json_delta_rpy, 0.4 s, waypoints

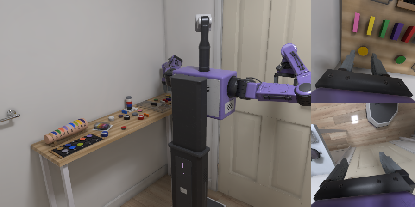R 321 -368 279, 0 0 -100, 0 100 0, 94. L 511 657 55, 0 0 -100, -100 1 0, 48. Base. Camera -1298 -832 756, 70 63 -33, 66 -75 -5

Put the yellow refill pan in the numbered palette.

{"right": {"position": {"x": 0.0, "y": -0.1, "z": 0.0}}, "left": {"position": {"x": -0.7, "y": 2.0, "z": -36.0}}}
